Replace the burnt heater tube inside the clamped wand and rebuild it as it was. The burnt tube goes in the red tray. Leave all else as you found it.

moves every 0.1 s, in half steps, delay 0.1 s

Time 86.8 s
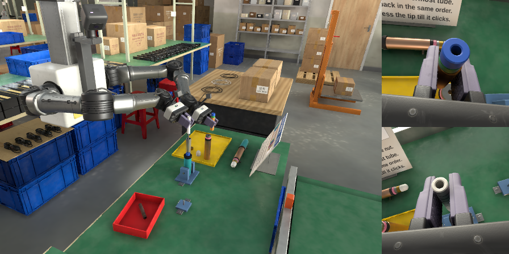C526 R500623504574542448443500418013e418587463 L531639545578542453448500414018e476597643

R500588500
R500570500
R499550502
R500530500
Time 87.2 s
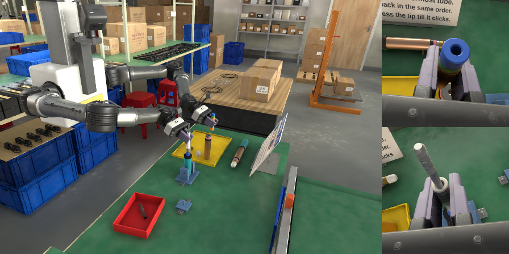C526 R500641504574542448443500418013e420597464 L531639545578542453448500414018e476597643

R500520500
R500510500
hold
hold
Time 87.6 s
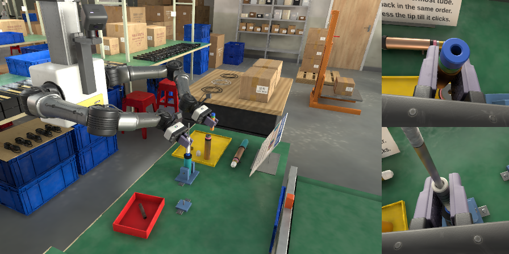C526 R500645504574542448443500418013e420600465 L531639545578542453448500414018e476597643

R500500500500500500516
hold
hold
hold
hold
